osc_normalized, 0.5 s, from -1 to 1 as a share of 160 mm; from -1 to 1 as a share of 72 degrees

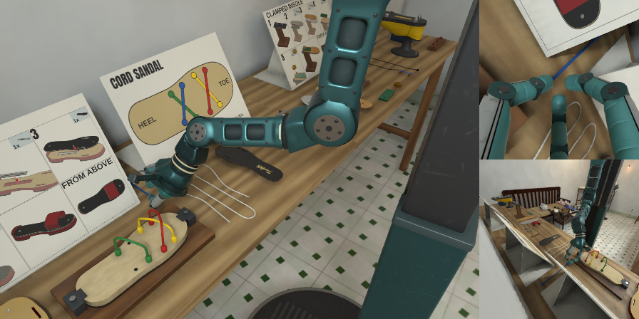R 465 104 45, 67 -8 -73, 26 -90 34, 18, tips 0 -17 153, 15 9 152, -15 9 152. Base. Camera -73 564 669, 42 -67 -62, -85 -52 -1

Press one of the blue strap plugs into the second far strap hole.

[0.110, -0.016, -0.130, -0.002, -0.009, 0.000, 0.87, 0.000, 0.039, -0.001, -0.026, -0.015, -0.001, 0.026, -0.016, 0.000, 0.000, 0.000, 0.000]
